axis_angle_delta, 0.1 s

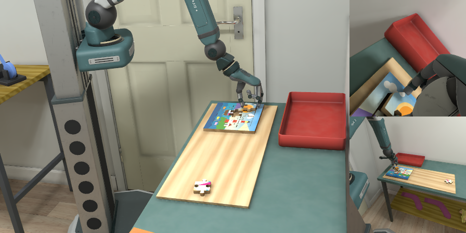R 568 -188 40, 0 -6 -100, 95 -30 2, 24, tips 15 19 125, 16 73 126, 7 43 70. Camera 304 -1659 699, -1 91 -42, 99 -4 -10

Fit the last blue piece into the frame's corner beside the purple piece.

position: 0.1 0.2 -0.1; gripper: 1.0; thumb: 0.0 0.4 0.0; index: 0.0 -0.4 0.0; middle: 0.0 0.0 0.0
